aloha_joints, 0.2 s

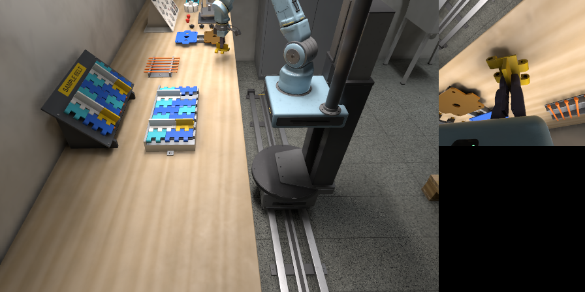R joints 44 28 4 117 -13 41 -30, 397 -291 82, 1 0 -100, 33 95 0, 5. Torso joints 485. Base. Camera 407 1194 738, 1 -73 -68, -100 0 -1
[0.763, 0.493, 0.064, 2.034, -0.227, 0.708, -0.522, 0.07, 0.485, 0.000, 0.000, 0.000]

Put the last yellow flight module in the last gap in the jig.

[0.643, 0.436, 0.071, 2.082, -0.240, 0.727, -0.433, 0.00, 0.485, 0.000, 0.000, 0.000]
